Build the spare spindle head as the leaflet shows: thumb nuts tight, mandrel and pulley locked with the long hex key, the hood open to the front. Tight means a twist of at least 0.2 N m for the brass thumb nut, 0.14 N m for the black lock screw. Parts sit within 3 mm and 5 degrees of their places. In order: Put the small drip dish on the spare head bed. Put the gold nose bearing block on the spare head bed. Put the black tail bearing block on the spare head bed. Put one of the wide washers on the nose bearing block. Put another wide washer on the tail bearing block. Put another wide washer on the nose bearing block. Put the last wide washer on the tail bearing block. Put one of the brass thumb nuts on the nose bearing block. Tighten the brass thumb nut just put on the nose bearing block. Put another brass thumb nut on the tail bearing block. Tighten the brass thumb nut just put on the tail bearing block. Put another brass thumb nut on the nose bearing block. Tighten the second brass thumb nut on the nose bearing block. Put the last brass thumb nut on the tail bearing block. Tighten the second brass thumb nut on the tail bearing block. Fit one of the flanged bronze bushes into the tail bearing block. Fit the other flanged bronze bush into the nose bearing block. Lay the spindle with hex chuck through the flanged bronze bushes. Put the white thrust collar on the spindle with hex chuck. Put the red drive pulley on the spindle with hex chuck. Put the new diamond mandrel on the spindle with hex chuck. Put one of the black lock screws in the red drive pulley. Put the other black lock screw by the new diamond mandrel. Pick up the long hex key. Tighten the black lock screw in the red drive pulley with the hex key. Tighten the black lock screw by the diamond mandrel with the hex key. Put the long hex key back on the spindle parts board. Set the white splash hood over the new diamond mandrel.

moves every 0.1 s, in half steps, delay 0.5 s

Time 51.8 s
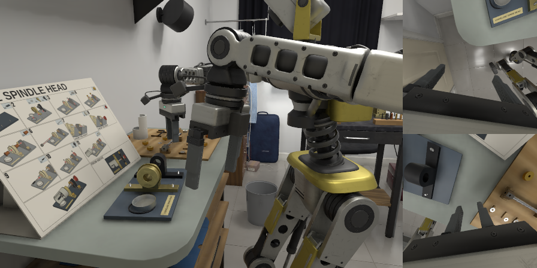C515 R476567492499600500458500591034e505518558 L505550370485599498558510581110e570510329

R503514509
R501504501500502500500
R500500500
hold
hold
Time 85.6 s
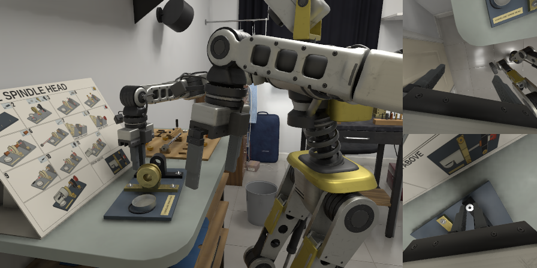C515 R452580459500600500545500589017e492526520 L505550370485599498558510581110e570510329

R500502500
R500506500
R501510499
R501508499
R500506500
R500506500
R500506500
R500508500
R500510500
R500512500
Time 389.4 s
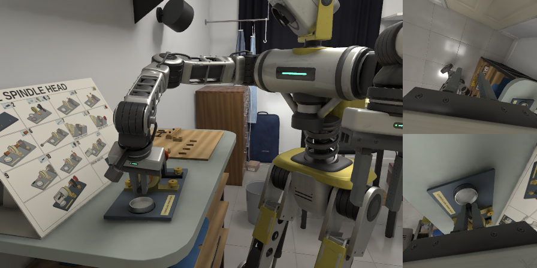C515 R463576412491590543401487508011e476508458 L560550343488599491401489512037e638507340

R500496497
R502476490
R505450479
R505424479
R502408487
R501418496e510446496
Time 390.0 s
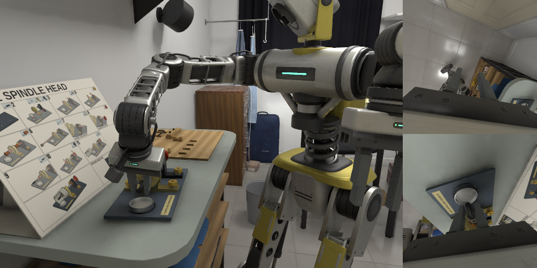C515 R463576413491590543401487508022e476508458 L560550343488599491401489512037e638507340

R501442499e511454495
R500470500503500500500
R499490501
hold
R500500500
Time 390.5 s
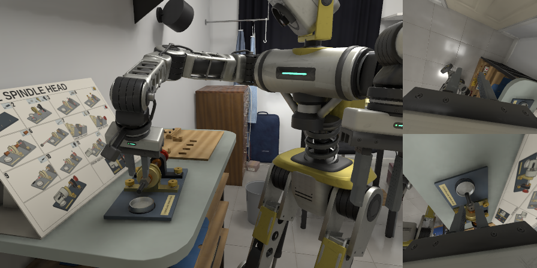C515 R463561409491590543401487508022e478501456 L560550343488599491401489512037e638507340

hold
B500500493
B500500479
R499500501 B500500462
L496500501 B500500448
R499500504 B500500437
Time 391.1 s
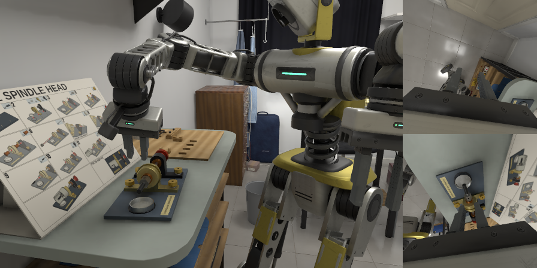C515 R463553409491589544401487508022e480495455 L560550343488599491401489512037e638507340

R500500503500502500500 B500500431
B500500429
R500500500 B500500432
B500500439
B500500449
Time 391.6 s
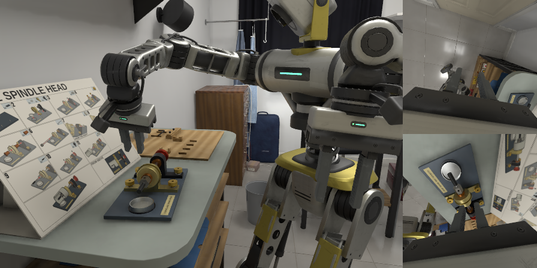C515 R459553421496589545402486518022e480495465 L549550346487599493403489522037e626507336

B500500463
R500500497 L501500499 B500500479
hold
R501500496500498500500 L503500497
hold
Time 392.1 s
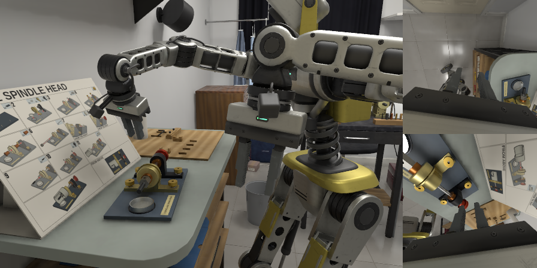C515 R453553456508589544411487544022e485495491 L519550359486599496412489547037e593507329

hold
hold
R502504525497504503504
R505506554494510503500
R507508585491516506500
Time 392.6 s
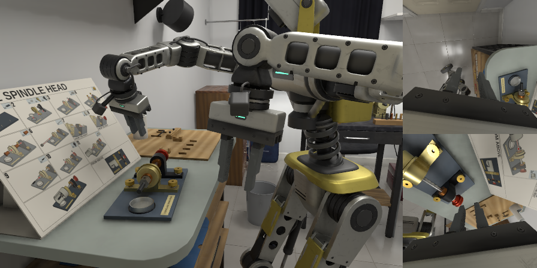C515 R453553462510589544413487548022e487495498 L514550363485599497415489552037e584507329

R508512603490520507500
R510514613489522508500
R511512615487524507500
R511512615487524507500
R510512616489522508500
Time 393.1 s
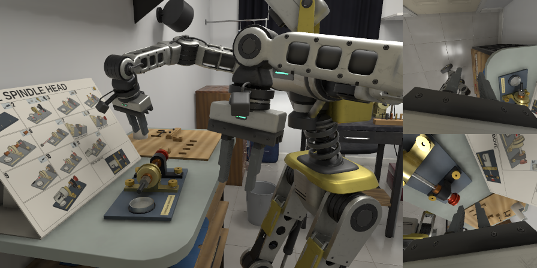C515 R454554470511591541416486552026e486494505 L514550363485599497415489552037e584507329

R510514616489522508500
R510514616489522508500e562510599
R508512615489522508500
R510512613489522508500
R511512615487522507500
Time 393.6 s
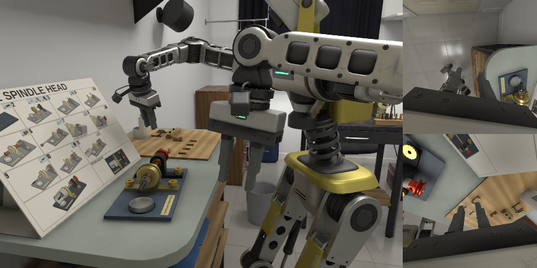C515 R456557500511595528429487570026e492493539 L514550363485599497415489552037e584507329

R510512616487522507500
R507512616489522508500
R507512616490522507500
R508512615490522507500
R508514606490520507500
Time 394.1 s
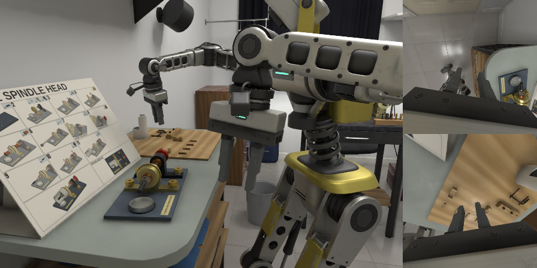C515 R459561531507599515446491584026e509498565 L514550363485599497415489552037e584508329

R506522578493514507500
R504530544496508504500
R500522517
hold
hold
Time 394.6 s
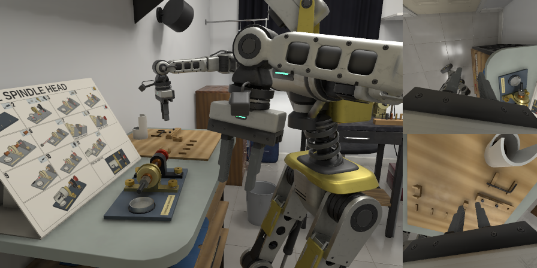C515 R461564562502600503465498594026e528506579 L514550363485599497415489552037e584508329

R501500499
hold
hold
hold
R500520497
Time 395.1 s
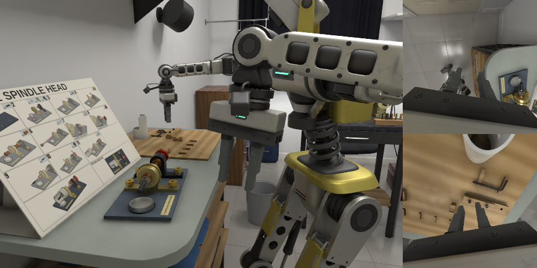C515 R462569570500600500470500595026e533509581 L514550363485599497415489552037e584508329

R501540496
R501550499
R500546500
R500536500
R500524500
R500512500
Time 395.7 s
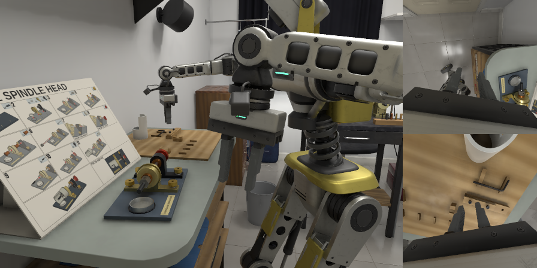C515 R462570570500600500470500595026e533509581 L514550363485599497415489552037e584508329

hold
hold
R500500500500502500475
hold
R500500500500500500500
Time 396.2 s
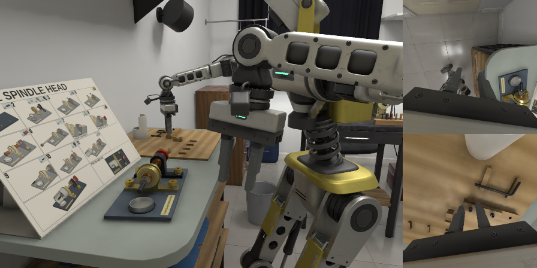C515 R462581570500600500470500595026e532510581 L514550363485599497415489552037e584508329

hold
hold
hold
hold
hold
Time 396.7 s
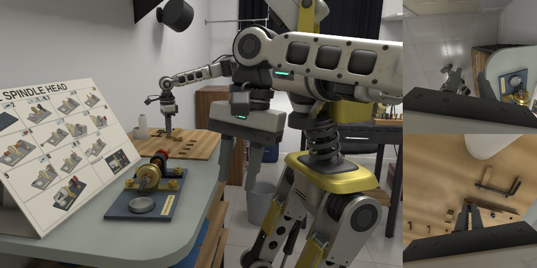C515 R462581570500600500470500595008e532510581 L514550363485599497415489552037e584508329

R501472496500498500500
R502446484500494500500
R502450445500482500500
R503470405500470500500e483486491
R505484384500464500500e469482485
R505488381500462500500e463480482
R506490383499462499500e455478477
R507488381499462499500
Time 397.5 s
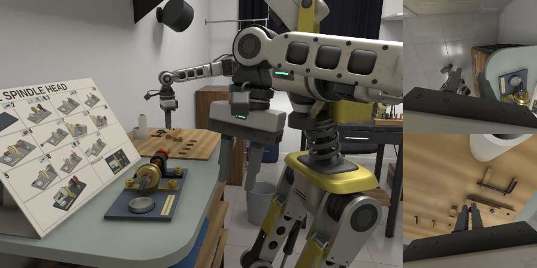C515 R462574567500600500467500594008e533510581 L514550363485599497415489552037e584508329

R506488380500462500500
R506488383500462500500
R506488383499462499500
R506488383499462499500
R505488381499460501500e437474433
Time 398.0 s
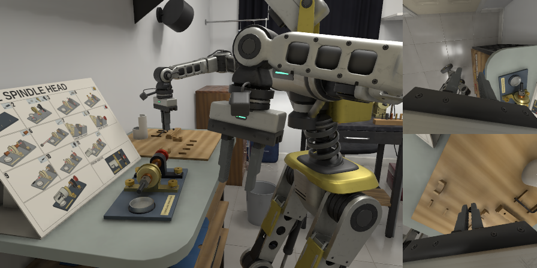C515 R464570537500600500437500578008e524505577 L514550363485599497415489552037e584507329

R505488381499462501500e439472423
R506488383499462499500
R505488381499462499500
R505488384499462501500
R506492391499464501500
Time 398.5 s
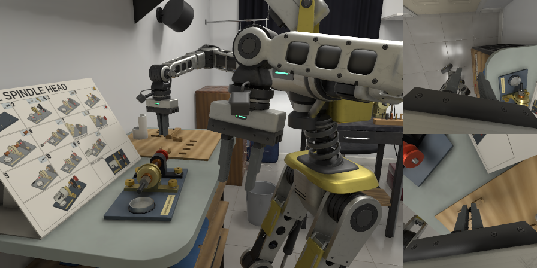C515 R465567508500600501416500554008e508500565 L514550363485599497415489552037e584507329

R504506421500474500500
R502520456500486500500
R500518483
hold
hold
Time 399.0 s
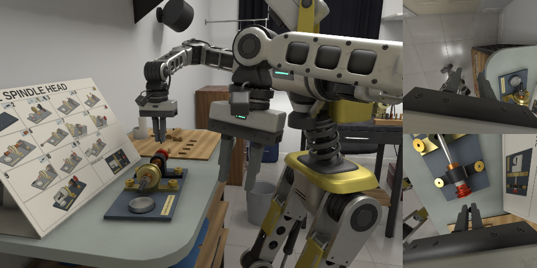C515 R467564476500600500402500521008e493495542 L514550363485599497415489552037e584507329

hold
hold
hold
hold
hold
hold
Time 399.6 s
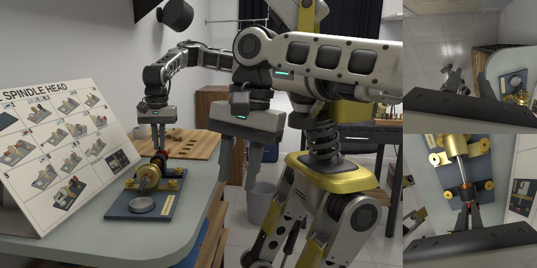C515 R467567465500600500400500509008e488496532 L514550363485599497415489552037e584507329

R499502499
R500506497499500501500
R500506497
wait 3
R500502500
R500504500
R500506500
hold
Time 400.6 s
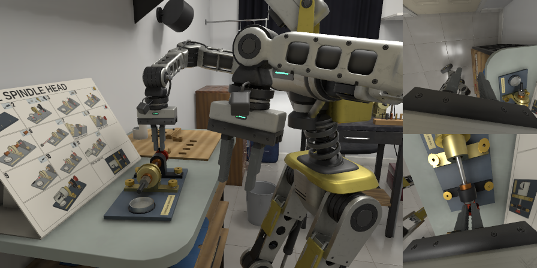C515 R467567464499600500400499509008e488497532 L514550363485599497415489552037e584507329

R500504500
R500504500
R500506500
R500506500
hold
R500502500
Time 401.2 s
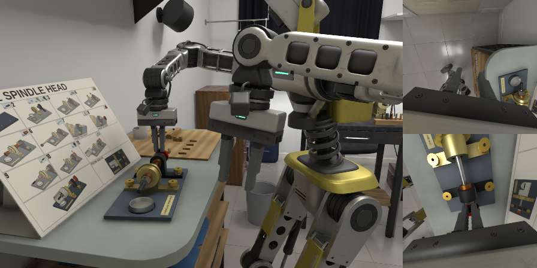C515 R467568464499600500400499509008e488497532 L514550363485599497415489552037e584507329

hold
hold
R500500500500500500510
R500500500500500500508
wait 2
R500488506500502500509
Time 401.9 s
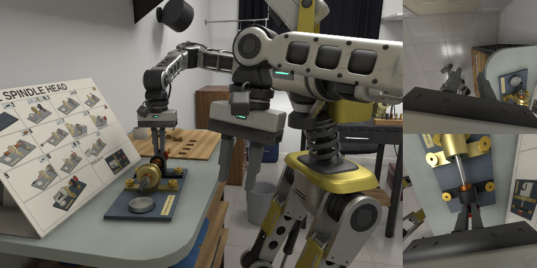C515 R467569464499600500400499509008e488498532 L514550363485599497415489552037e584507329

R500466514500504500500e510476516
R499460542500512500500
R499478582500522500500
R500496612500532500500
R500502620500534500500
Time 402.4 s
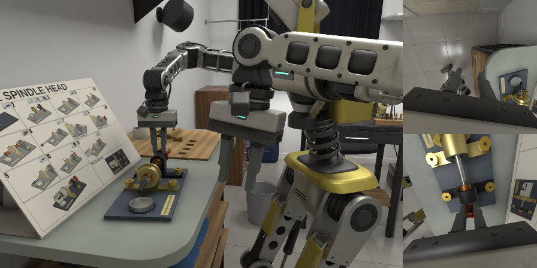C515 R467569465500600500400500509016e488498532 L514550363485599497415489552037e584507329

R498502619500534500500
R498502619501534499500
R500502620501534499500e567516577
R500502617500534500500e570516569
R500502617500532500500e570520560
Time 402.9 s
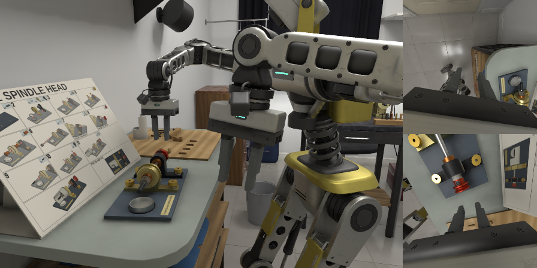C515 R467564480499600500403499524025e495495546 L514550363485599497415489552037e584508329

R498502619501532499500
R498502619501534499500
R498502619501534499500
R498500619501534501500
R498500619501534501500
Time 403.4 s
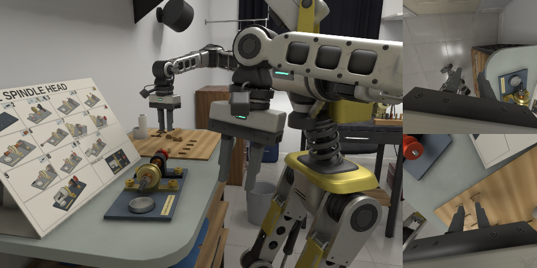C515 R467564515499600499417500556025e512499568 L514550363485599497415489552037e584508329

R498502619501534499500
R500502617501532499500
R498502616500532500500
R498502616500534500500
R499510596501528499500
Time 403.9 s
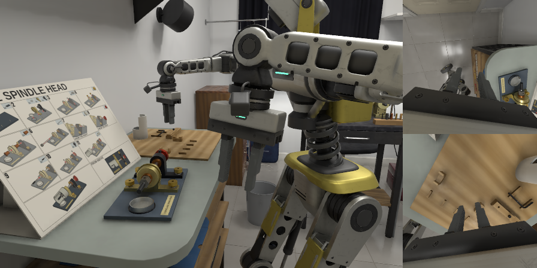C515 R467564544500600499436500577025e529507580 L514550363485599497415489552037e584508329

R499524562503516500500
R498524530501508501500
R498512510
hold
hold
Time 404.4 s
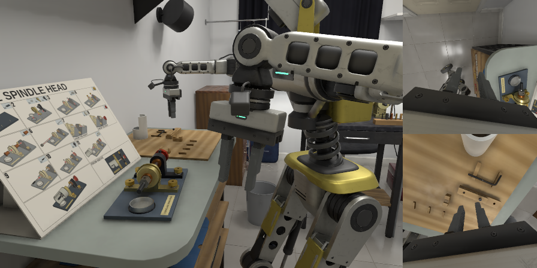C515 R466565578500600499465501594025e538511583 L514550363485599497415489552037e584508329

hold
hold
hold
hold
hold
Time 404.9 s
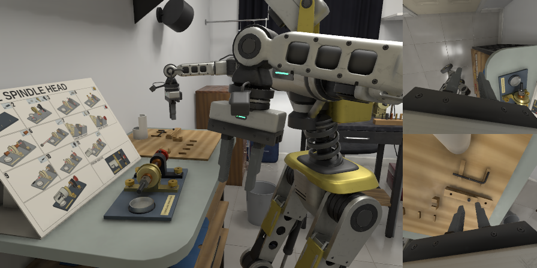C515 R466569584500600500470500595025e538511583 L514550363485599497415489552037e584508329

R503520497
R503540497
R501550499
R500548500
R500536500
R500524500
R500512500
R500504500
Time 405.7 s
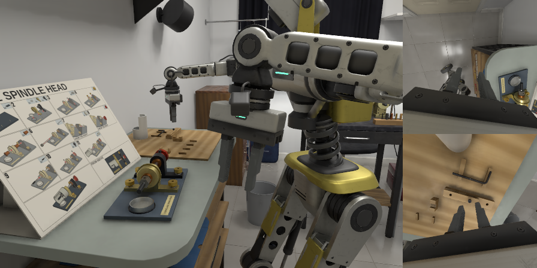C515 R467573584500600500470500595025e538511583 L514550363485599497415489552037e584508329

hold
R500500500500500500475
hold
hold
hold
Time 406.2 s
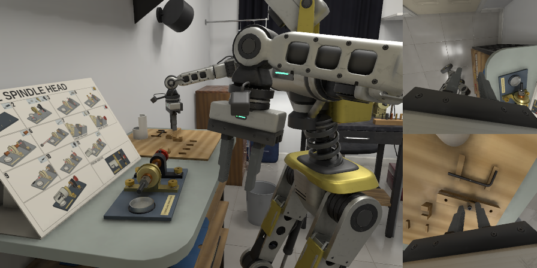C515 R467581584500600500470500595025e537511583 L514550363485599497415489552037e584508329

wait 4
R500470494
R499446482500496500500
R498450443500488500500
R499470407501480499500
R498482385501476499500
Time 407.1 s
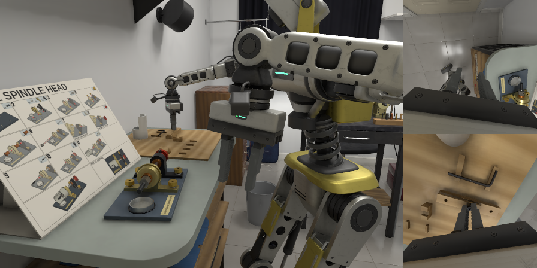C515 R467581584500600500470500595008e537511583 L514550363485599497415489552037e584508329

R498486380500476500500
R499488381497476500500
R499488381497474500500
R498488380499474499500e448480475
R498488380500476500500e440476469
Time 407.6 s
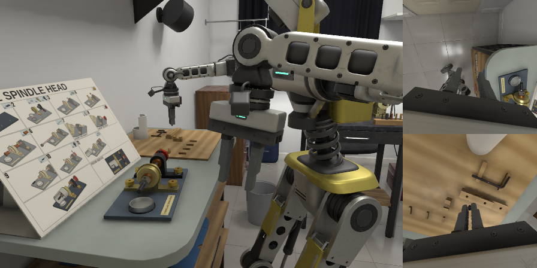C515 R466572569500600501460499592008e537511583 L514550363485599497415489552037e584508329

R496488381500476500500e437476464
R499488381500474500500e433480457
R498486383500474500500e432476447
R499488381497476500500
R498488383497476500500
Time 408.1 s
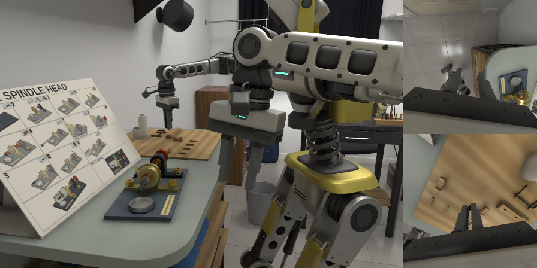C515 R466569541500600500442500581008e527508579 L514550363485599497415489552037e584508329

R499486381500476500500
R498488383500476500500
R496488381499474501500
R496488381499474501500
R499488381500476500500e456484400
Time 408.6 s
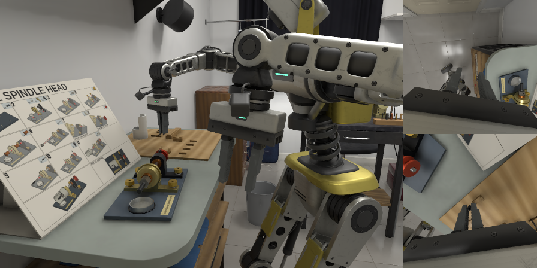C515 R465565509500600500425500566008e509501566 L514550363485599497415489552037e584508329

R499486381500476500500
R496486381499474501500
R498488383499474501500
R499488381499476501500
R499488381500476500500
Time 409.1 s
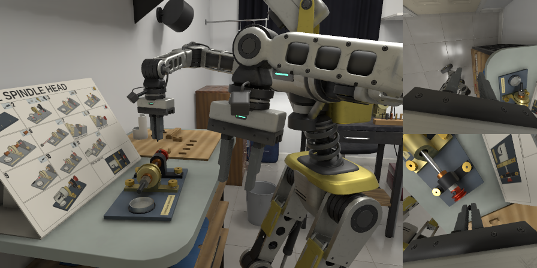C515 R464562474500600500411500545008e492498543 L514550363485599497415489552037e584508329

R498490383500476500500
R499510398499478501500
R498532418499482501500
R498548455499490501500
R497550486
